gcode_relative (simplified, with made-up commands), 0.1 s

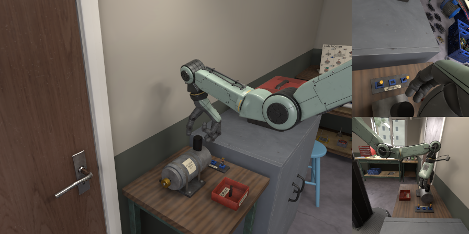R 711 84 176, 16 31 -94, -43 -83 -35, 59, tips 19 17 148, 30 95 150, 8 95 150, -13 48 80. Camera -17 660 673, 77 -49 -41, -54 -84 1

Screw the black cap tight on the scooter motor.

G91 G1 X-2.0 Y-1.1 Z5.6 A0.2 B-0.3 C6.1 S62.1
M100 (thumb) -0.1 -1.7 0.0
M100 (index) 0.0 1.8 0.0
M100 (middle) 0.2 2.7 -0.1
